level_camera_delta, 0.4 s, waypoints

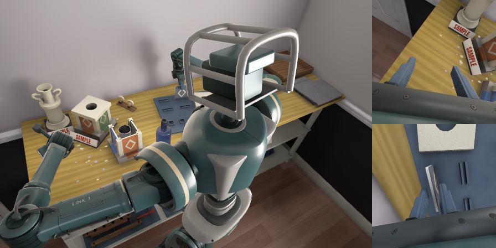R 49 861 1186, 16 98 6, 34 0 -94, 23. L -449 787 607, -49 76 43, 66 0 75, 70. Base. Camera 968, 6 70 71, 100 -9 0

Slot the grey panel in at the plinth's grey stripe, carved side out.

R500500500500499500483 L500500500499500499500 B500500500
